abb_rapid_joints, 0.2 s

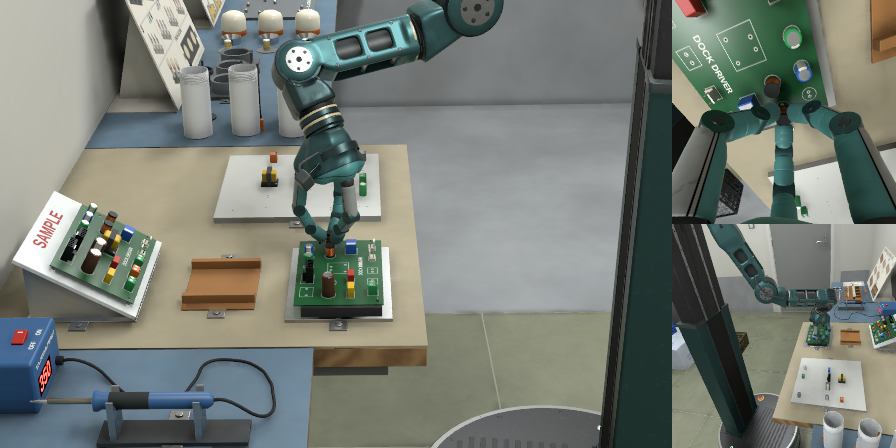R joints -26 17 65 36 -97 68, 374 215 37, 1 -2 -100, 75 -67 2, 9, tips 0 -13 152, 11 6 152, -11 6 152. Torso joints 833. Base. Camera 115 1656 749, 15 -89 -43, -99 -16 -2
MoveAbsJ [-26.4,16.5,65.5,35.9,-97.3,68.1], vmax, fine, tool0;
g_MoveTo 8.5;
Set_thumb [0.0,-13.1,151.9];
Set_index [10.6,6.1,152.3];
Set_middle [-10.7,6.2,152.0];
Set_torso [833.0];
Set_base [0.0,0.0,0.0];

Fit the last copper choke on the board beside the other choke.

MoveAbsJ [-26.4,16.7,64.7,35.9,-96.7,67.7], vmax, fine, tool0;
g_MoveTo 0.0;
Set_thumb [0.0,-3.5,147.0];
Set_index [-2.5,-1.4,144.5];
Set_middle [2.1,-1.4,144.3];
